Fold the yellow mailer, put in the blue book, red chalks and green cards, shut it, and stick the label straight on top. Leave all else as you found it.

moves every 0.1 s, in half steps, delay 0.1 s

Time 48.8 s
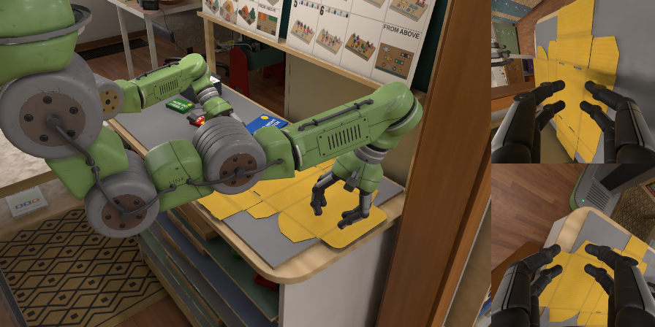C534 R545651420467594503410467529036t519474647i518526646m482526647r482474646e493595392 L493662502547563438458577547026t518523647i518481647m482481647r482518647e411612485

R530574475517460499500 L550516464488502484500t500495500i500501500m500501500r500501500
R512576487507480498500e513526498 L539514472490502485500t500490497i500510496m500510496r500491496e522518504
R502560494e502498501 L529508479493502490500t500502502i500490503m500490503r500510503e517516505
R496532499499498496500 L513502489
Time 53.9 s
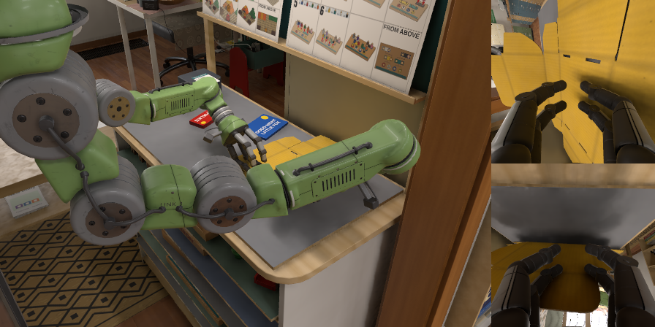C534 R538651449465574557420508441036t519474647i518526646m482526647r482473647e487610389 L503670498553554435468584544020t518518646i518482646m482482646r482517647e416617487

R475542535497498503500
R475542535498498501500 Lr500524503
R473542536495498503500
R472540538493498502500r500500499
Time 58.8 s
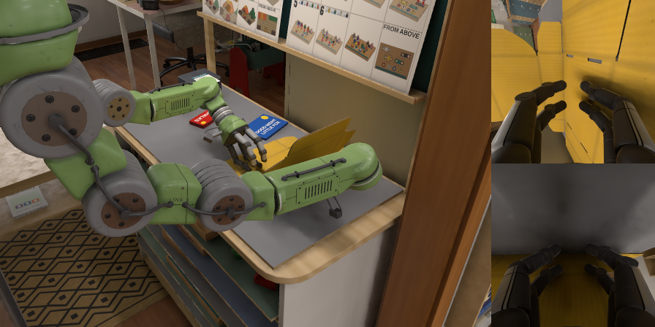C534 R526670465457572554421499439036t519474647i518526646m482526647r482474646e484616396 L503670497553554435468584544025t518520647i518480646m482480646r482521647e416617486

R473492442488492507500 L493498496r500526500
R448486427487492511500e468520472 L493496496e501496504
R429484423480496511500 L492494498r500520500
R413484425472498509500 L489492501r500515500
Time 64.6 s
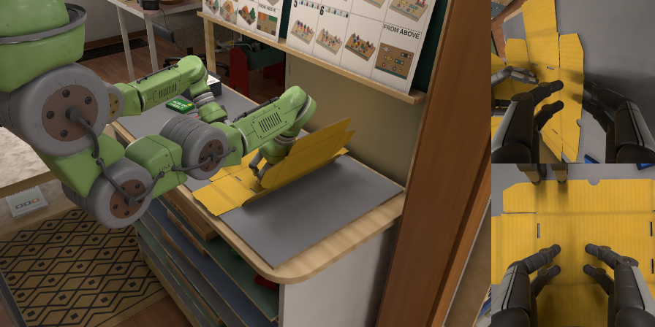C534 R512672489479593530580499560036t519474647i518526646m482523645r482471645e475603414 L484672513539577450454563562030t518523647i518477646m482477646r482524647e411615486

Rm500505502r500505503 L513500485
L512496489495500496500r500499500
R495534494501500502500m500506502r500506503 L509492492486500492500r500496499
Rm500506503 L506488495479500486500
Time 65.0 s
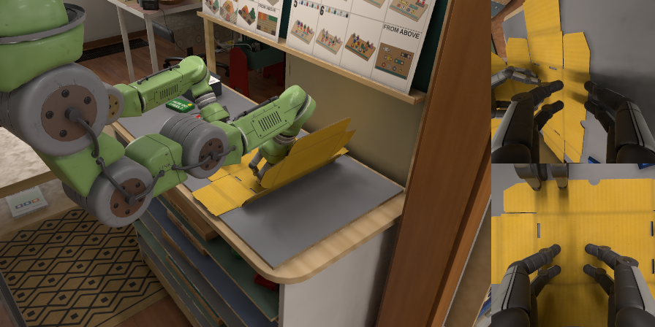C534 R512672489478593529580500560036t519474647i518526646m482524645r482472645e475603414 L485671511540576449454565561033t518526647i518477646m482477646r482529648e411615486

Rr500506503 L506484495476502483500t500494499i500505499m500505499r500491498
Rr500506503 L508484494476502483500t500491498i500509498m500509498r500486497
Rm500507503 L509484492477500485500
Rr500506503 L512484489477500485500r500486497
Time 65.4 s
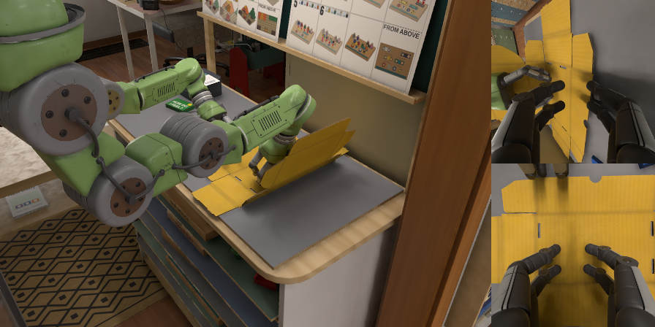C534 R512672489478593529580500560036t519474647i518526646m482524646r482472646e476603414 L485667512547564439462577551028t518527647i518483645m482483645r482531647e410614490

Rm500508502r500507502 L515486485477500485500t500490498i500503499m500503499r500485497
R497538497m500508502 L515488484477500485500t500490498i500503499m500503499r500485497
L516490482477500485500t500491498i500504499m500504499r500485497
Rm500508502 L511496491486500492500t500503501i500490502m500490502r500503501
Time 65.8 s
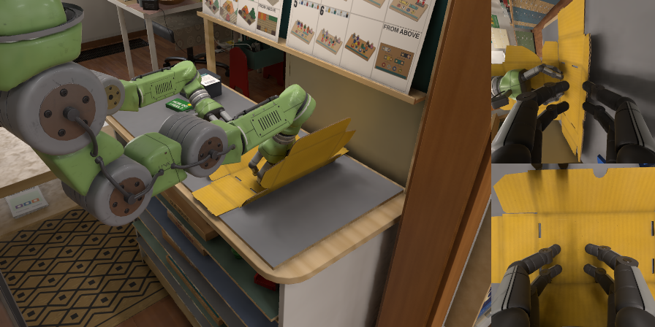C534 R512672489478593529580500560036t519474647i518526646m482525647r482473647e476603414 L486663511552551431470586541015t518518645i518487644m482487644r482517645e411613494

L506504508501500502500t500508503
L500510523518500511500t500506502r500508502
Rm500509502 L496518522524500517500i500496501m500496501
L499524512527500520500r500501501
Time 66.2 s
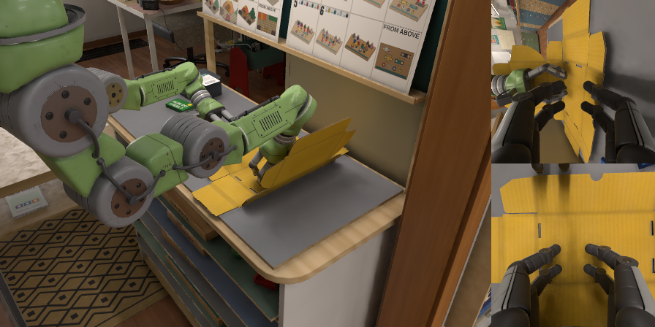C534 R512672489478593529580500560036t519474647i518526646m482525647r482473647e476603414 L486664512550555433468584544029t518523647i518478646m482478646r482522646e411612493

Rr500507501 L503528505531500523500
Rm500510502 L509530498529498521500
L513526491526498518500
L515518485517500513500
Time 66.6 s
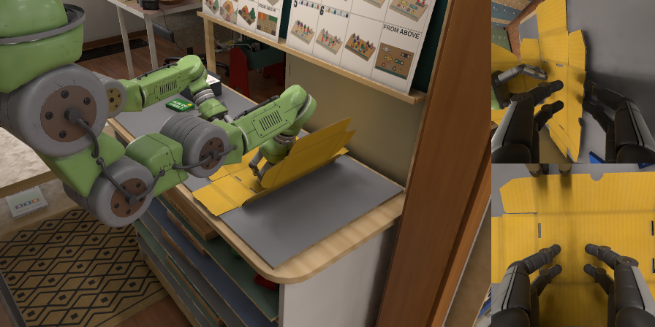C534 R512672489478593529580500560036t519474647i518526646m482525647r482473647e476603414 L486670513541574446456567559030t518523647i518477646m482477646r482523647e412614488

Rr500507501 L517508484508500507500
Rm500510502 L518500487
Rr500508501 L519494493
Rm500511502 L520488497
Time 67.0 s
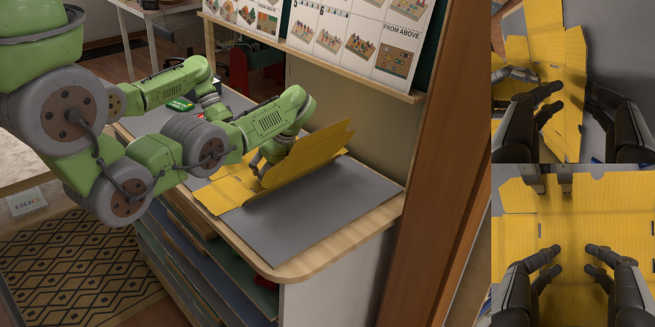C534 R512672489478593529580500560036t519474647i518526646m482525646r482473647e476603414 L488671510537579451453562563031t518524647i518477646m482477646r482523647e413614486

L518486501
L522484504r500499499
L524482509t500498499r500498499
L525482507t500497499
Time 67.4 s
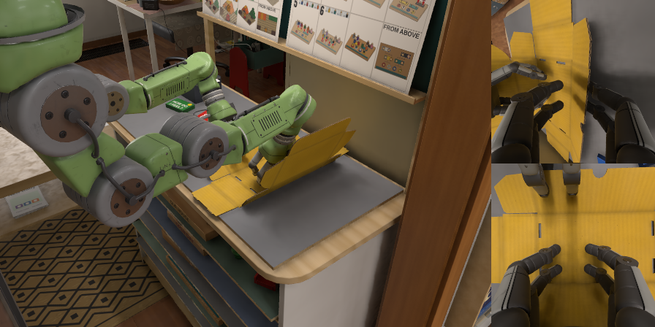C534 R511672489478593529580500560036t519474647i518526646m482525646r482474647e476603414 L491667510537579451453562563032t519525647i518477646m482477646r482525647e415612487

Rm500511502 L522482502r500496499
L522480496t500496499
L522480490t500495498r500495498
L521482485
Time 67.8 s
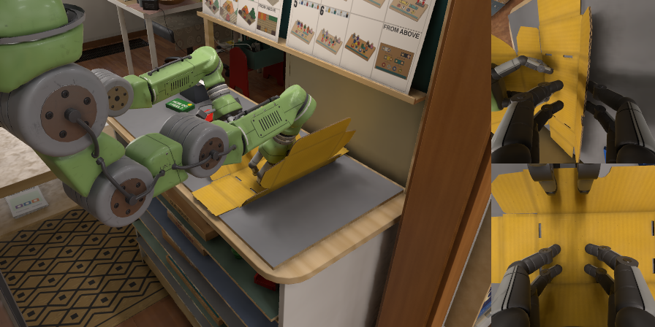C534 R512672489478593529580500560036t519474647i518526646m482526646r482474647e476603414 L495664510537579451453562563033t519526647i518477646m482477646r482526647e417610487

L520486481498500499500t499494498r500494498
Rm500512502r500508500 L521488479495500496500r500494499
L521492479490500493500t499494499
L521496479486500490500t500494499r500494499
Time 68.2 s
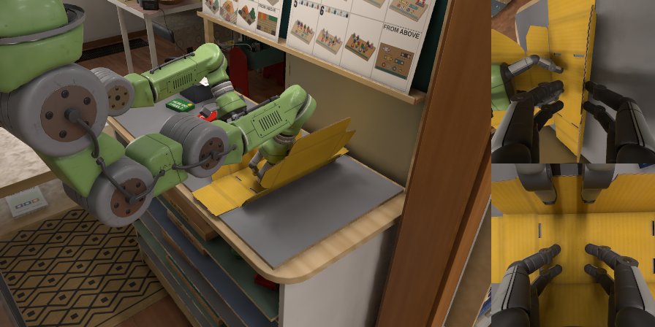C534 R511672489478593529580500560036t519474647i518526646m482526646r482474646e476603414 L498661506538577449453564562032t518524646i518477646m482477646r482524646e418610486

L523500479482500489500t500494499
Rm500512503r500508501 L523506479482500489500
L521510479485500487500
L518514480486500490500r500494499
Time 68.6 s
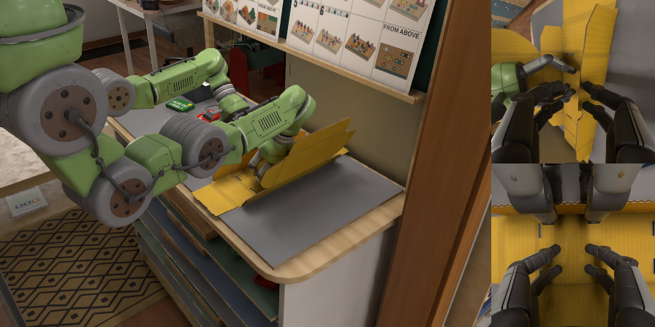C534 R511672489478593529580500560036t519474647i518526646m482526646r482474646e475603414 L502660502544568442459573554027t518520646i518477646m482477646r482523646e418611487

L515514484488500492500t500499499
L509512490494500498500t501500500
Rm500512504 L505506497505500504500t500503501
L501502504516500511500t500504501r500496500
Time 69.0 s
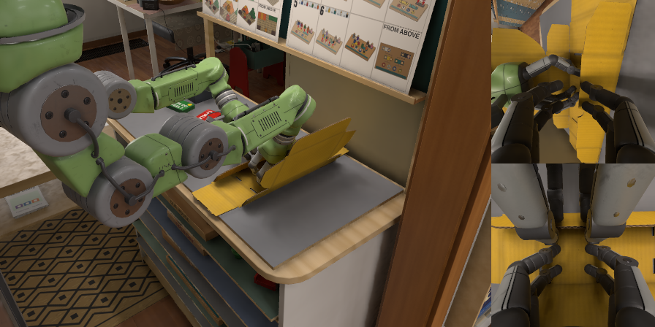C534 R511672489478593529580500560036t519474647i518526646m482526646r482474646e476603414 L503661499547563438462577551026t519519645i518477646m482477646r482522646e419612486

L499500510522500517500
Rr500508501 L499500516527500520500
L503504524529500523500r500499500
Rm500513503r500508501 L506510529529500523500r500501500
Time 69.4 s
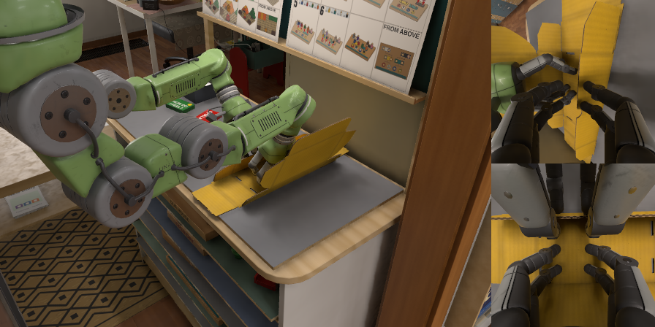C534 R512672489479593530580500560036t519474647i518526646m482525647r482473647e475603414 L502661502538578450453563562030t518523646i518477646m482477646r482518646e421609485

Rr500508501 L511516532527500522500r500502500
L514518531527500520500r500502500
L518522530525500520500
Rm500514503 L521526527524500517500r500501500
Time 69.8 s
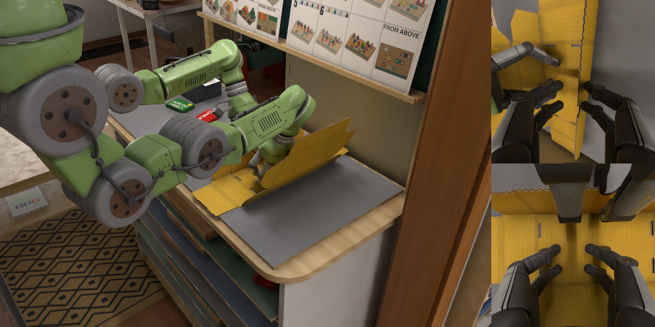C534 R512672489478593529580500560036t519474647i518526646m482525647r482473647e475603414 L504663509526591467446542572030t518523646i518477646m482477646r482522646e427606485

L524526526524500517500
L521526521521500514500r500501500
L518522516518500511500
L512518510510500507500
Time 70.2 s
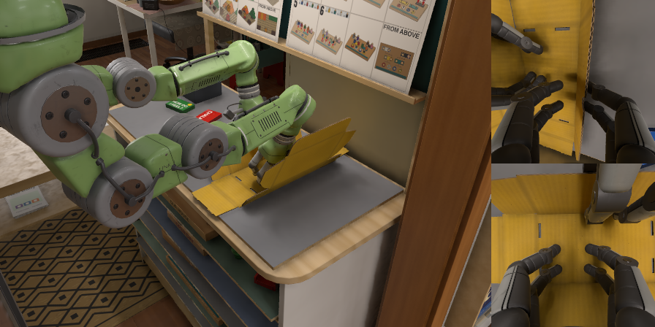C534 R512672489478593529580500560036t519474647i518526646m482525647r482473647e475603414 L507668514515597480442525577030t518523646i518477646m482477646r482523646e434603485

L507508506505500504500
Rm500515502r500509500
hold
hold
